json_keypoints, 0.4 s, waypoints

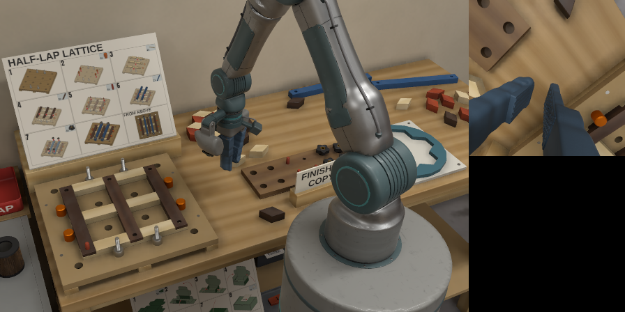R 453 120 121, -2 3 -100, -52 86 3, 18. Base. Camera -657 631 1077, 72 -34 -60, -41 -91 2
{"arm": {"points": [455.1, 116.8, 241.3, 463.0, 103.7, 120.7, 443.4, 136.2, 121.9]}, "base": [0.0, 0.0, 0.000]}

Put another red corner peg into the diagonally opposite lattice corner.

{"arm": {"points": [488.1, -24.4, 234.7, 497.6, -39.6, 114.6, 478.0, -7.1, 114.9]}}
